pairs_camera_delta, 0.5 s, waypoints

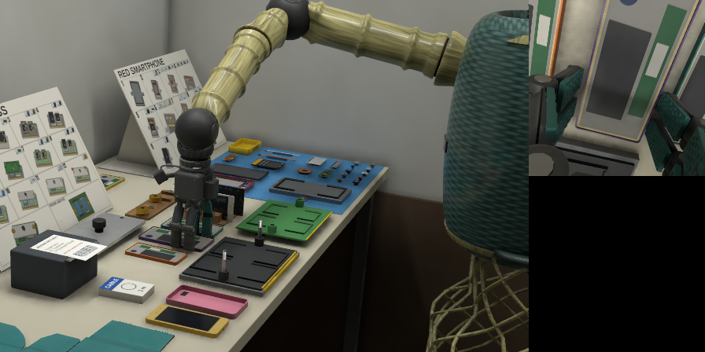R -152 126 1841, -7 95 30, 35 -26 90, 75. Base. Camera 1494, 7 -95 -30

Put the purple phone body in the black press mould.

position x=+0 y=+0 z=+0 rotation rx=-0.1 ry=-0.1 rz=+0.1 grip=-12 | base forward=+0 left=+0 turn_left=+0.0
